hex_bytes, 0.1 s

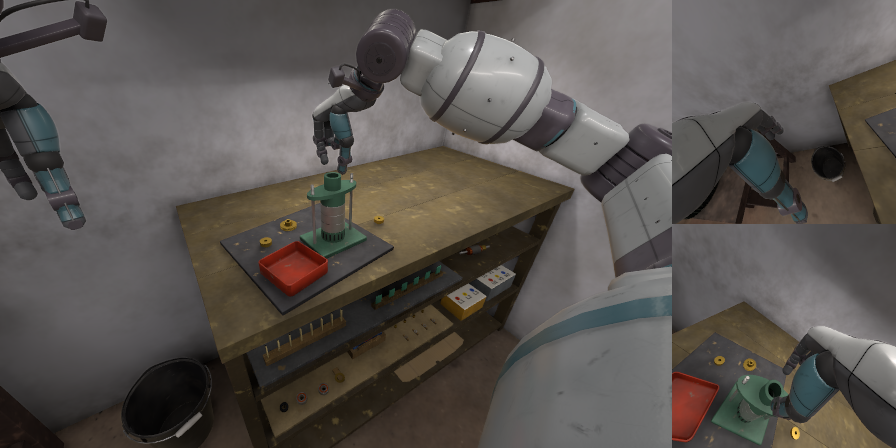R -7 224 626, -1 100 2, -59 -2 81, 27, tips 21 25 153, 22 91 154, 9 54 92. L -361 167 331, 0 100 0, 79 0 -61, 119, tips 22 14 152, 30 -130 154, 6 -130 154. Camera 450, 0 53 85, 100 0 0

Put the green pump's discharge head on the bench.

801801800800800800C5B8008008008008008008008008008007FF800800800800000800800800800800800800800800
